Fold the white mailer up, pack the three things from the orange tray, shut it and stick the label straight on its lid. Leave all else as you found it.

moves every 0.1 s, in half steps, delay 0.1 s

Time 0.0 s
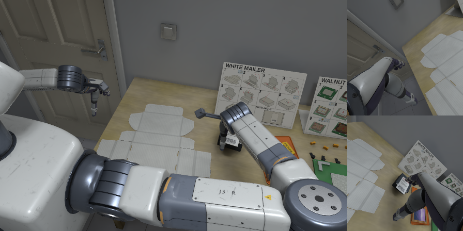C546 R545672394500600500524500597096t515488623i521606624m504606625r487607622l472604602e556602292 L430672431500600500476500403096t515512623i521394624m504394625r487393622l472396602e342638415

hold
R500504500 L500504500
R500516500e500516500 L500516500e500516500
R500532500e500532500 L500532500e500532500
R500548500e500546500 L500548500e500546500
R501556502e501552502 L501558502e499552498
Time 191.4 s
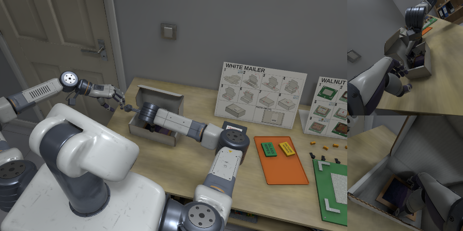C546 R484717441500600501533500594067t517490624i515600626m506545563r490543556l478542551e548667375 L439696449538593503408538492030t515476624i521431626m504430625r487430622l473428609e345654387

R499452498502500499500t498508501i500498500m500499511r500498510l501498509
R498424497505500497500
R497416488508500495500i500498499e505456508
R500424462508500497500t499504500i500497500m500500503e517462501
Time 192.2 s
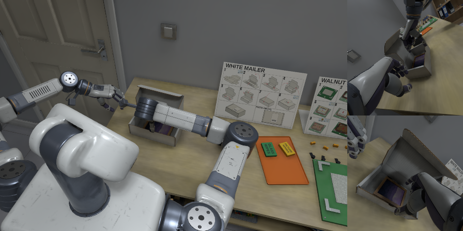C546 R484697429502600507533493594052t515501625i515593626m506544574r490541565l479539560e554658375 L439696449538593503408538492030t515476624i521431626m504430625r487430622l473428609e345654387

R574484434492474503500t500495499i500506499m500500501r500500501l501500500e597488433
R593486445491468501500t500505500i500496500m500500499r500500499l501500499
R601486454491466501500t501512500i501489500m500500497r500500497l501500497
R605490464491468501500t501515500i501486500
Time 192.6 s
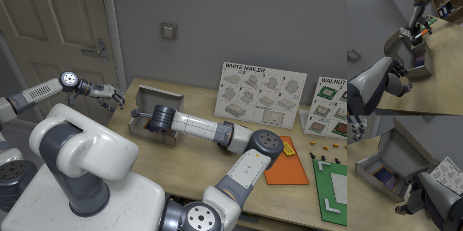C546 R497694416501600504520496598048t515504625i515591626m506544574r490541565l479539559e571656363 L439696449538593503408538492030t515476624i521431626m504430625r487430622l473428609e345655387

R606492473494472502500t500492499i500507499m500500501r500500502l500500501
R609496485497478502500i499513499m500500503r500500502l500500502e572484386
R613500495498484501500r500500502e559482391
R614502504500488500500r500500501l500500501
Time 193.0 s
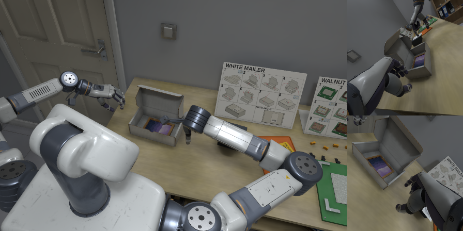C546 R518692410500600500500500600046t515506625i515589626m506544573r490540565l479539559e588654341 L439696449538593503408538492030t515476624i521431626m504430625r487430622l473428609e345654387

R613506506500490500500
R612504509500490500500
R614504508500490500500
R614504508500490500500
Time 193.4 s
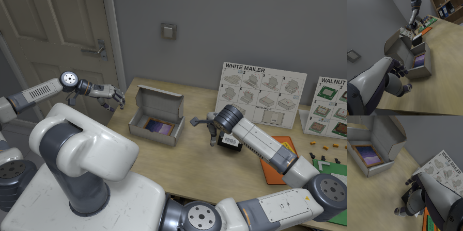C546 R540693411500600500493500600053t515500624i515593626m506544574r490540566l479539560e596651323 L439696449538593503408538492030t515476624i521431626m504430625r487430622l473428609e345654387

R614504508500490500500
R612506509499488498500
R614504508499488498500
R612504509500490500500
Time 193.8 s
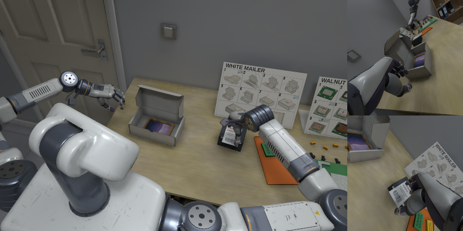C546 R565694412500600499484501599053t515500624i515593626m506544574r490540566l479539560e598650311 L439696449538593503408538492030t515476624i521431626m504430625r487430622l473428609e345654387

R613504506502490499500
R611504507502488499500e501494494
R614504508500488500500
R615502510500490500500
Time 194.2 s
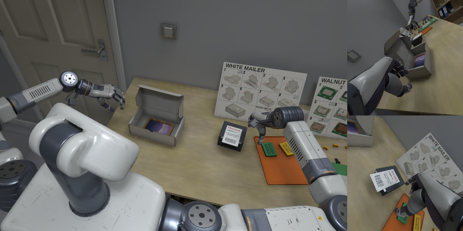C546 R587694414500600500477500597053t515500624i515593626m506544574r490540566l479539560e598649310 L439696449538593503408538492030t515476624i521431626m504430625r487430622l473428609e345654387

R611508507499490498500
R604518503501490497500
R600532498502492499500
R591552490
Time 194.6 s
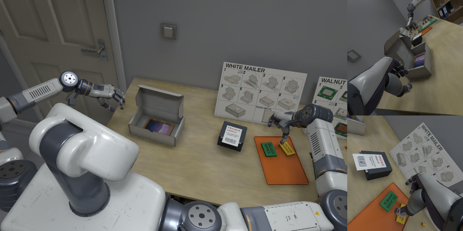C546 R606696415500600499471501596053t515500624i515593626m506544574r490540566l479539560e598651314 L439696449538593503408538492030t515476624i521431626m504430625r487430622l473428609e345654387

R581564486
R549548488499500498500
R522522493
R502502499
